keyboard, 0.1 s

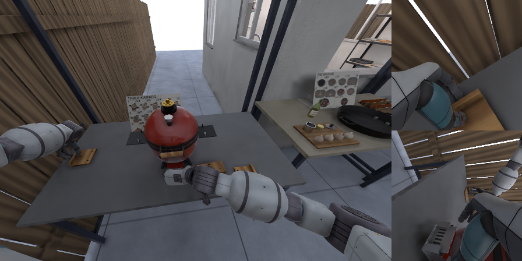R -99 595 366, -10 66 75, -99 1 -14, 62, tips 21 2 153, 21 113 154, 8 55 86. L -803 692 539, 0 100 0, 98 0 18, 28, tips 22 -34 153, 34 -82 155, 9 -82 154. Base. Head 12 41. Camera 728, 0 66 75, 100 0 0

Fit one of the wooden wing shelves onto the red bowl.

R> d20 f2 w2 k2 middle 0 0 1 L> x7 thumb 0 -2 0 index 0 2 0 middle 0 1 0
